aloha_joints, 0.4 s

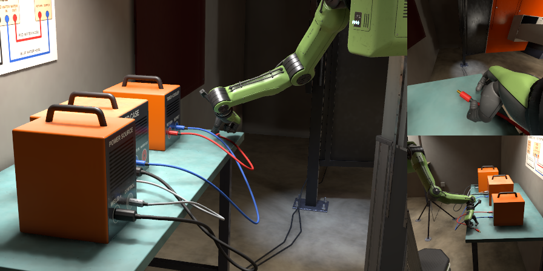R joints -4 40 73 -98 163, 269 -597 21, 13 -48 -87, -94 -33 4, 14, tips 17 26 106, 17 68 108, 6 43 74, -10 40 66. Torso joints 861. Base. Camera 1111 1320 588, -36 -89 -27, -93 37 1
[-0.068, 0.692, 1.275, -1.704, 2.845, 0.15, 0.017, 0.026, 0.106, 0.017, 0.068, 0.108, 0.006, 0.043, 0.074, -0.010, 0.040, 0.066, 0.861, 0.000, 0.000, 0.000]

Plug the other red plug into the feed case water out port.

[0.010, 0.663, 1.116, -1.619, 2.828, 0.15, 0.017, 0.026, 0.106, 0.017, 0.068, 0.108, 0.007, 0.043, 0.074, -0.010, 0.040, 0.066, 0.861, 0.000, 0.000, 0.000]
